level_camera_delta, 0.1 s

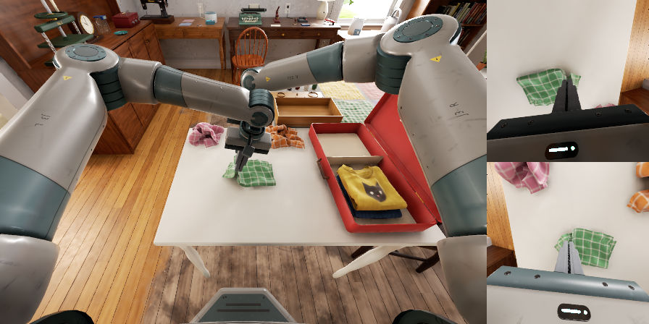R -17 491 502, -21 97 -11, 98 21 -1, 2. L -17 491 414, -21 97 11, -98 -21 -1, 2. Base. Head 0 48. Camera 587, 0 75 67, 100 0 0

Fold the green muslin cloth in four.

R518497500500500505498 L518496499500500505498 B500500500
